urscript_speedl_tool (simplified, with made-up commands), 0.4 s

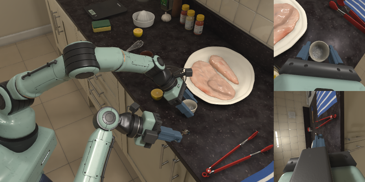R 119 681 491, 92 38 2, -36 87 -33, 1. L 205 780 696, 66 71 -25, -34 -2 -94, 59. Camera 1722, 0 70 71, 100 0 0

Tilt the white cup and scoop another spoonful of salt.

right: speedl(in_tool([0.000, 0.000, 0.000, 0.00, 0.00, 0.00]), a=5)
right: rq_move(255)
left: speedl(in_tool([-0.004, 0.000, 0.005, 0.01, 0.00, 0.01]), a=5)
left: rq_move(33)
